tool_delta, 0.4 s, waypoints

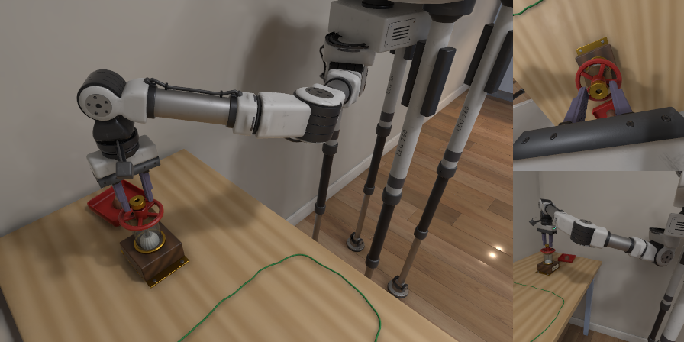R -244 463 498, 0 100 0, -81 0 -59, 37. Base. Camera 1502, -1 62 78, 100 2 0

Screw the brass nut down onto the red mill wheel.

R500500500500500397500 B500500500
